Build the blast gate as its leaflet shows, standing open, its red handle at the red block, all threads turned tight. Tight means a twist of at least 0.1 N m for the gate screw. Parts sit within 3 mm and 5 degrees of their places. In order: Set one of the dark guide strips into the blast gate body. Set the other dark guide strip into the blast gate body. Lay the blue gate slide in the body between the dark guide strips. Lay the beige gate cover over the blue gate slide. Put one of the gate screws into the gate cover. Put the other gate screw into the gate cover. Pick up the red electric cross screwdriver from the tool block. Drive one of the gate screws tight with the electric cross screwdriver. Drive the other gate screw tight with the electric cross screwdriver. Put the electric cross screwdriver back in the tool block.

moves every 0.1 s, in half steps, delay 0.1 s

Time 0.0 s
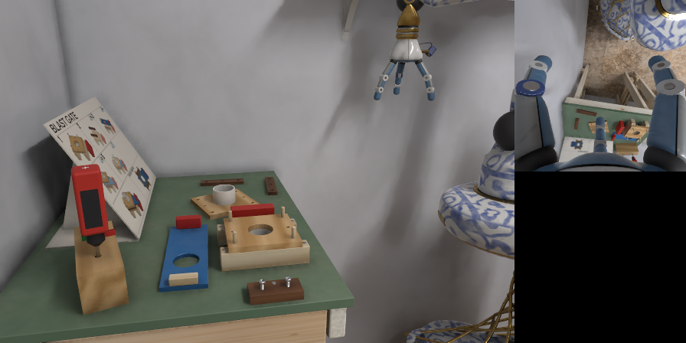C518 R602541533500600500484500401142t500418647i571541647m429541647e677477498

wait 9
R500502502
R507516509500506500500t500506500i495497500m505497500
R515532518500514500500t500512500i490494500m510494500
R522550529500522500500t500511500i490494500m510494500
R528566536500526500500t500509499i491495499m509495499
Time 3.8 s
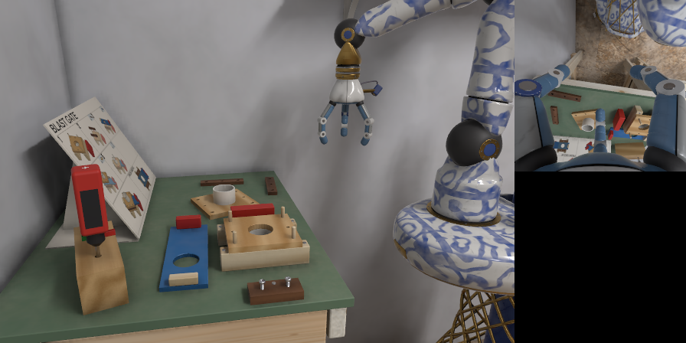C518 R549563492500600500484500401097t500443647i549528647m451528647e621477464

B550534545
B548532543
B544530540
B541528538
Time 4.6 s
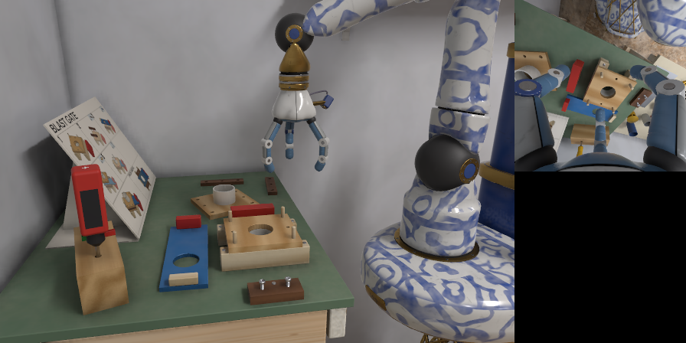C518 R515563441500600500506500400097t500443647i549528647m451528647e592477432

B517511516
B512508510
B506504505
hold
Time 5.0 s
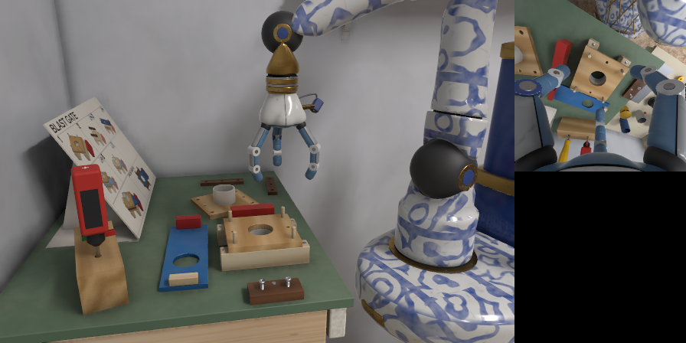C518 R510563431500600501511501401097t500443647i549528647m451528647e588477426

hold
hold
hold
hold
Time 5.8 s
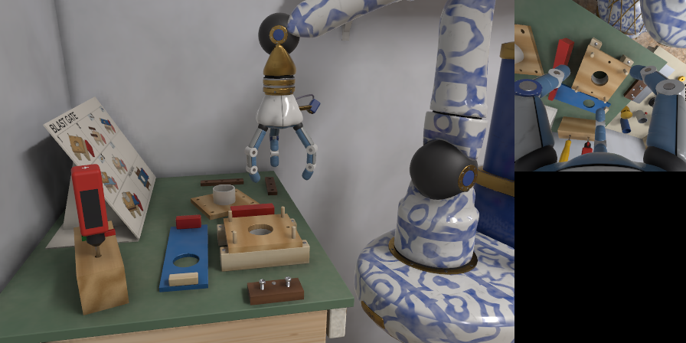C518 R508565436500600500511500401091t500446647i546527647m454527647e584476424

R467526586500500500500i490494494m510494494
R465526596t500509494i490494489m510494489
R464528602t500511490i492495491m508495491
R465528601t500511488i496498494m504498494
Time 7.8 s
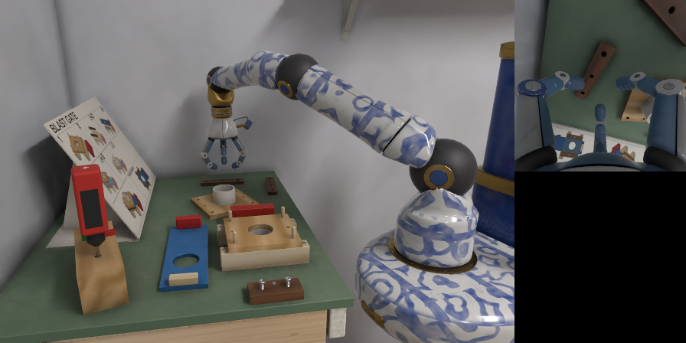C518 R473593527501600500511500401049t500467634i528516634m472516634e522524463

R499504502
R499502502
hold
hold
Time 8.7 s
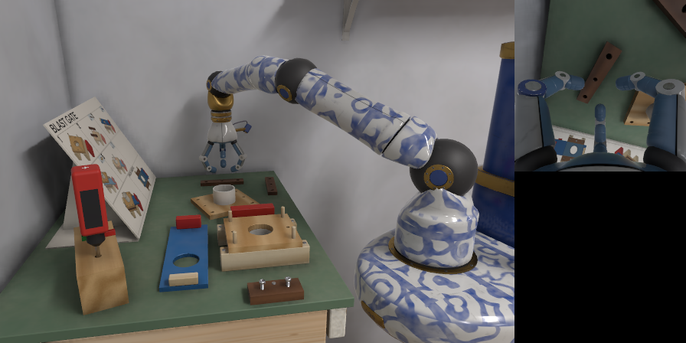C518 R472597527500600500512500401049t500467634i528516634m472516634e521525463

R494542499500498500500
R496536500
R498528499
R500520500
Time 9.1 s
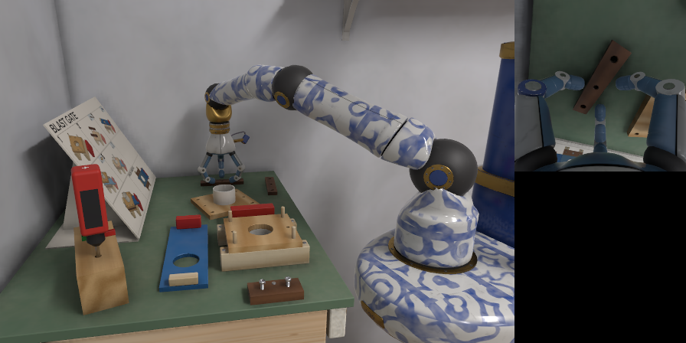C518 R471605527500600500513500401049t500467634i528516634m472516634e520528464

R501516498
hold
hold
Rm499501500
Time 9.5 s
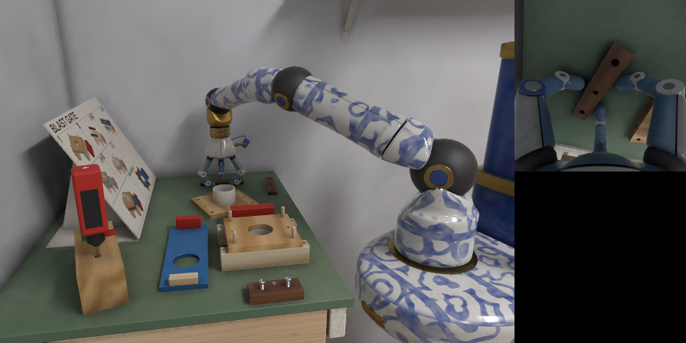C518 R471607527500600500513500401050t500467634i528516634m472516634e520529463

R500502500
Rt500503499i498499499m502499499
Rt500505499i496498499m504498499
hold
Ri496498500m504498500
Ri495498500m505497500
Ri495498500
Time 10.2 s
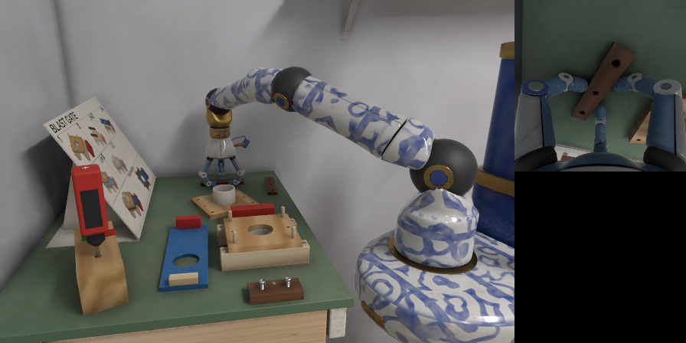C518 R471607527500600500513500401040t500472633i524514633m476514633e520529463

Rt500506500i495497500m505497500
Rt500501500i496497500m505497500
Ri496497500m500500499
Ri495496499m499500499
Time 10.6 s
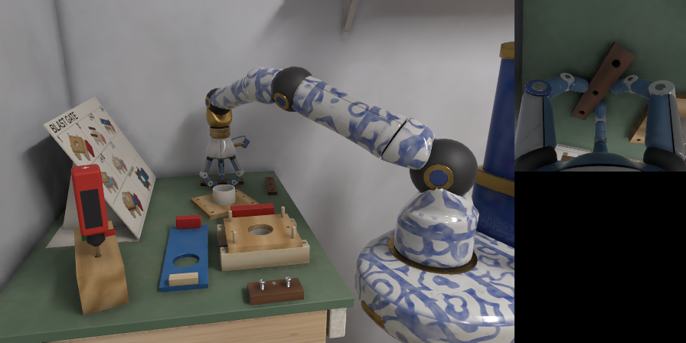C518 R471607527500600500513500401033t500472633i520512633m480512633e520529463

Rt500501499i499499499m501499499
Rt500504498i498498498m505496498
Rt500505498i497497497m507495497
Rt500505498m505496498
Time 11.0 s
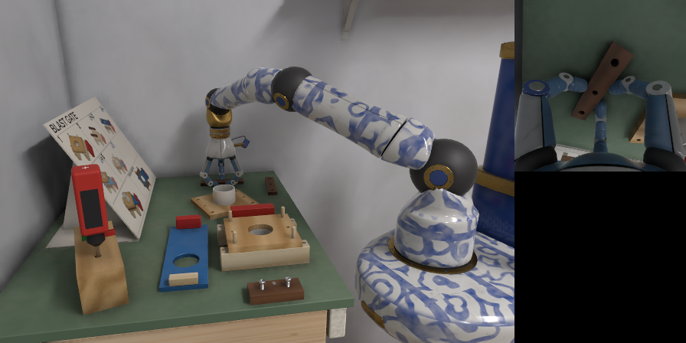C518 R471607527500600500513500401031t500472633i518511633m482512632e520529463

Rt500505498
Rm501497499
hold
R500498500
R500488500
R501476498500502500500
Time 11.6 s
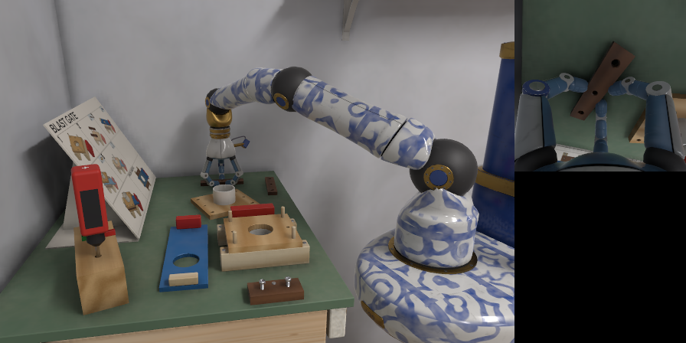C518 R471607527500600500513500401029t500472633i517511632m484511632e520528463

R504464491500508500500
R506456481500514500500t500505498i498495499m501496499
R512454468500520500500
R517458457500524500500
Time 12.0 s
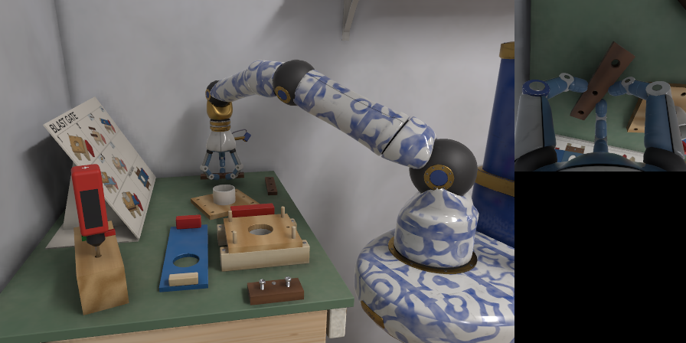C518 R472599525500600500505500400029t500472633i517511632m484511632e521521459

R522462442498528499500e504442438
R525468430499532497500
R528474418499536497500
R533476408499540497500
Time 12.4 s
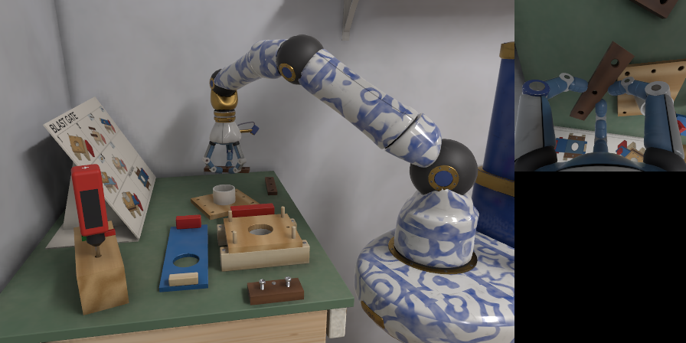C518 R477591512500600501484501401029t500472633i516511633m483511632e523508445

R538478398499544497500
R540482393499546497500e536442411
R541484391499546497500e543448412
R541484391499546497500i500495498m500496499e550452419
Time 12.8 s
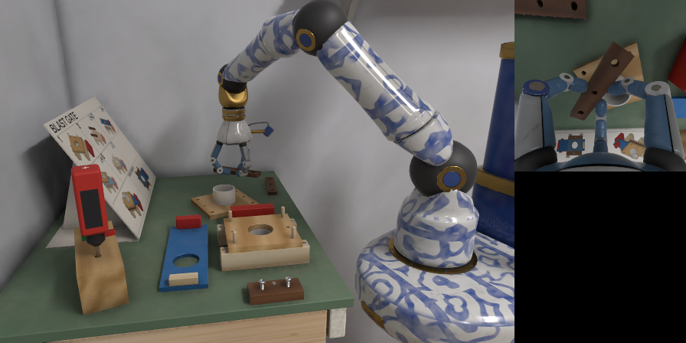C518 R486587492499600501453501412029t500472633i516511633m483511632e532495426

R541482391499548497500e558454425
R540482393499548497500e566458433
R541484391499548497500e575462442
R541482391497546497500e583464454
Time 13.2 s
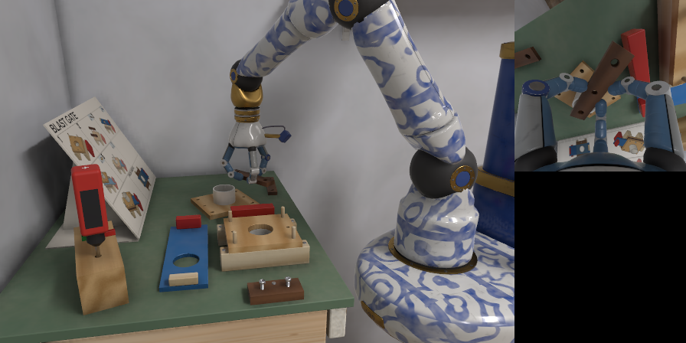C518 R495583469499600501426500433029t500472633i517511632m483511632e547485412

R540482393498546495500e591466469
R538484397500544496500e594470488
R532490416499536497500e578478503
R525494436499528497500e562484519
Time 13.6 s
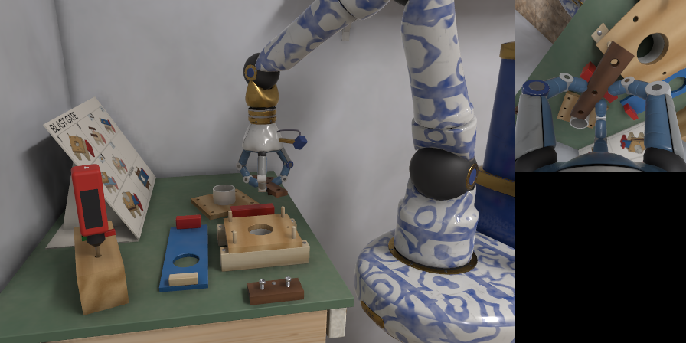C518 R503580447500600501408500460029t500472633i517511632m483511632e567478410

R521498450499524497500e549490527
R521502448499522497500e533496495
R523510445499522497500e515504452
R520518447501518498500e508506444
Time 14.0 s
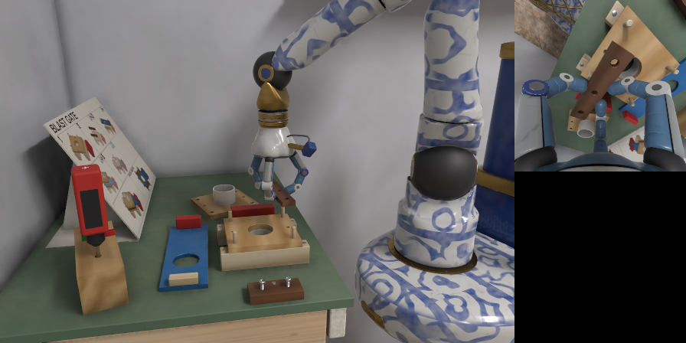C518 R508580436501600501403501477029t500472633i517511632m483511632e574478408

R515526463e501504474
R509526480498502499500
R503520493
R501512498
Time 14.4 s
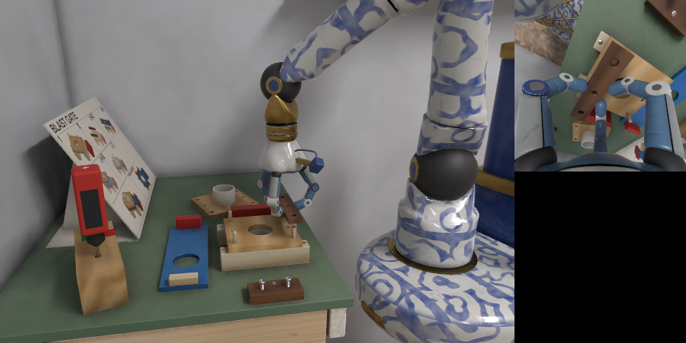C518 R511585429501600501401501484029t500472633i517511632m483511632e574478405

hold
R500502500
hold
hold
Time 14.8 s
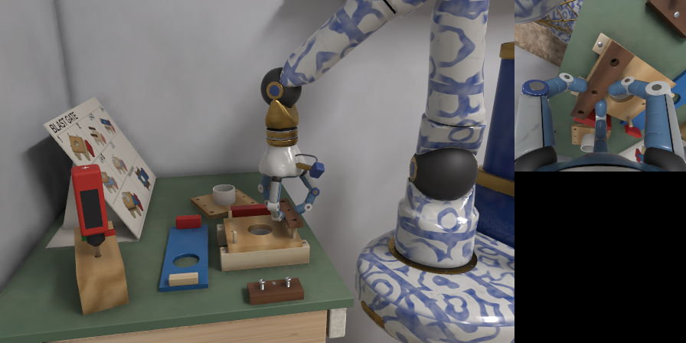C518 R511586429501600500401501483029t500472633i517511632m483511632e573478406

hold
R498504499502502501500
R496510498
R498514499
R499516502
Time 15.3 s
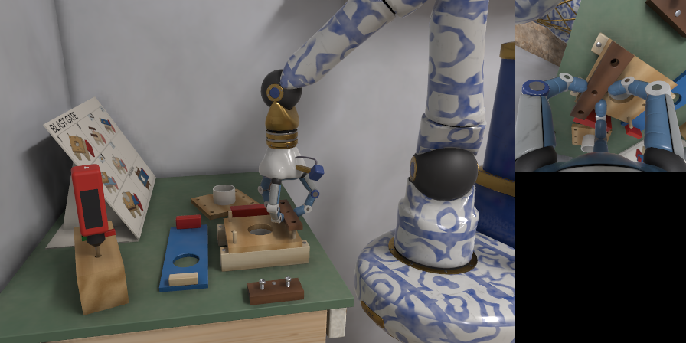C518 R511588429501600501401501484029t500472633i517511632m483511632e572478406

R498520499
R498520499
R498520499
R498520499
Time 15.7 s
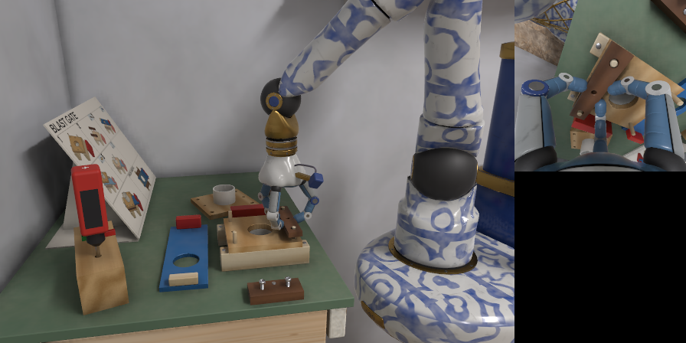C518 R511592429501600501401501484029t500471633i517510632m483510632e569479404

hold
R500504500
R500504500499500502500
hold
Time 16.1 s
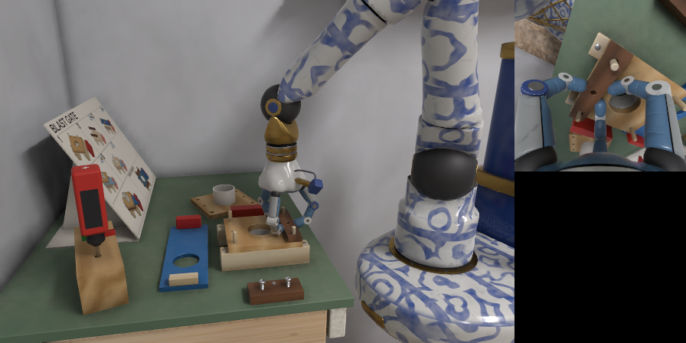C518 R511594429501600501401501484029t500471633i517510631m483510631e568479404

hold
Rt500505498i500498500m500498500
Rt500502499i500499500m500499500
Rt500499501i501500500m499500500
Ri501501500m499501500
Rt500499503i502501500m498501500
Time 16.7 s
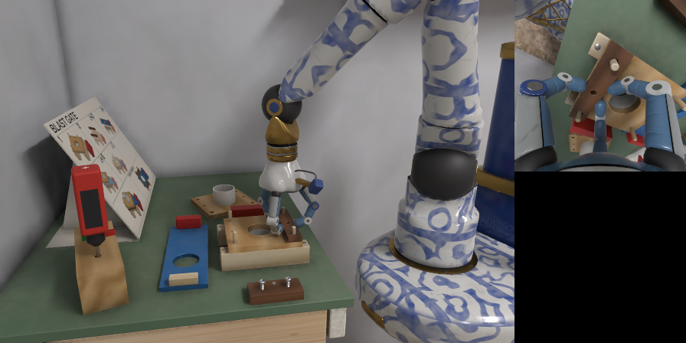C518 R511594429500600501401500484030t500470633i517510631m483510631e568479404

Rt500498504i503502501m497502501
Rm496502501
Rt500498503i504502502m496502502
Rt500501499i504502502m496502502
Rt500502498i504503502m496502502
R501502498t500503496i504503502
Rt500503496m496502502
Ri504502502
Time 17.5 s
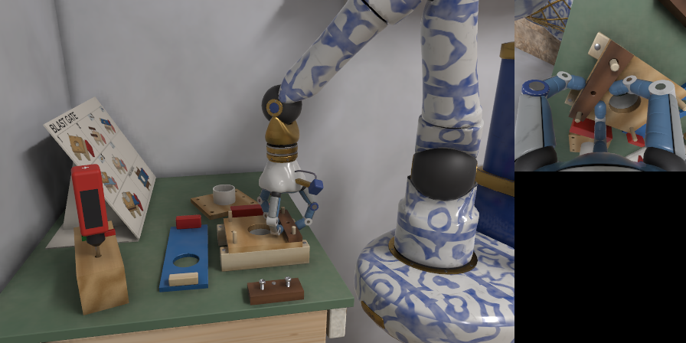C518 R511594429500600501401500484035t500469634i520512630m480511630e568479404

R500502500t500502498i504502503m497502503
Rt500502498
Rt500503498
hold
R500500500i505502503m496503503
R500484500t500501500i506503503m494503503
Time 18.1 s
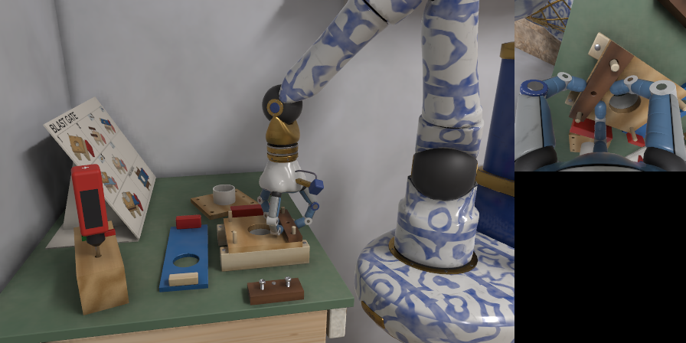C518 R511594429500600501401500484035t500470633i520512631m480512631e568479405

R499466502t500501501m494503503
R498456508501500498500i501500500m499501500
R501456518t500500501i499499499m501500499
R500462529t500498500i503502500m497502500
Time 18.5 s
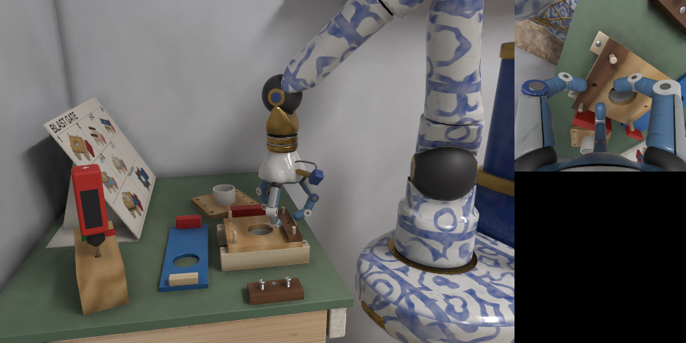C518 R510587430500600501401500484041t500471634i525514633m476515633e574477409

R501470540t500497500
R499478555500504500500m496502501
R498484563
R498492572500504500500t500499500
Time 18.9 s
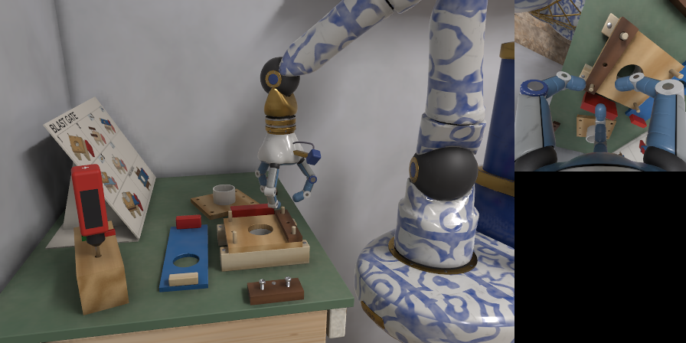C518 R510581440500600501401500486048t500468634i528516633m473516633e574477414

R497498578500506500500m499500500e522504635
R497504589500506500500
R495512597502506501500
R495518603502506501500
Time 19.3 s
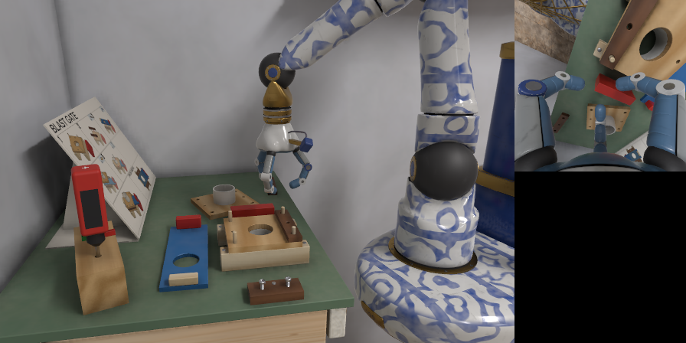C518 R509581457501600500401500489049t500467634i528516633m472516634e578479441

R495520608502508501500
R496520610
R496520610502502501500
R496520610
